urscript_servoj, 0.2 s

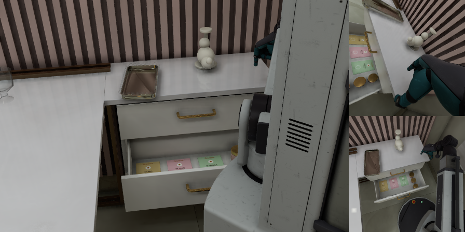R joints 69 100 55 26 -82 -61, 328 -499 417, -10 -2 -99, 98 -15 -9, 48, tips 15 1 122, 16 93 122, 6 36 87, -9 32 79, -18 32 71. Torso joints 456. Camera -238 728 1011, 54 -66 -52, -78 -62 -3
servoj([1.2059, 1.7455, 0.055, 0.4600, -1.4381, -1.0570])
rq_move(123)
set_thumb([0.015, 0.001, 0.122])
set_index([0.016, 0.093, 0.122])
set_middle([0.006, 0.036, 0.087])
set_ring([-0.009, 0.032, 0.079])
set_little([-0.018, 0.032, 0.071])
set_torso([0.456])

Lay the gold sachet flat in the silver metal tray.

servoj([1.0738, 1.7512, 0.030, 0.3130, -1.3952, -0.8493])
rq_move(159)
set_thumb([0.016, 0.011, 0.115])
set_index([0.015, 0.085, 0.116])
set_ring([-0.009, 0.032, 0.078])
